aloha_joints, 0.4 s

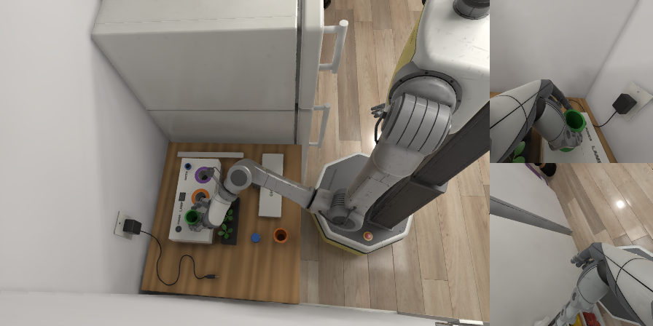R joints -48 31 -40 111 115 28 34, 118 -189 803, 81 51 -29, 7 -58 -81, 104, tips 9 -10 133, 25 112 135, 7 113 135, -11 113 131. L joints 2 16 2 99 -39 -75 135, 555 548 1033, 74 28 -61, 38 -93 3, 28, tips 13 -19 134, 16 -79 135, 7 -48 68, -11 -47 60. Torso joints 945. Base. Camera 182 645 2046, 27 -30 -92, -90 -41 -13
[0.030, 0.277, 0.035, 1.720, -0.672, -1.315, 2.348, 0.27, 0.013, -0.019, 0.134, 0.016, -0.079, 0.135, 0.007, -0.048, 0.068, -0.011, -0.047, 0.060, -0.837, 0.548, -0.690, 1.932, 1.999, 0.485, 0.591, 1.00, 0.009, -0.010, 0.133, 0.025, 0.112, 0.135, 0.007, 0.113, 0.135, -0.011, 0.113, 0.131, 0.945, 0.000, 0.000, 0.000]

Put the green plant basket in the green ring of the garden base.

[0.024, 0.271, 0.033, 1.702, -0.683, -1.296, 2.365, 0.12, 0.013, -0.031, 0.132, 0.018, -0.067, 0.133, 0.007, -0.048, 0.068, -0.011, -0.046, 0.061, -0.837, 0.548, -0.690, 1.932, 1.999, 0.485, 0.591, 1.00, 0.009, -0.010, 0.133, 0.025, 0.112, 0.135, 0.007, 0.113, 0.135, -0.011, 0.113, 0.131, 0.945, 0.000, 0.000, -0.001]
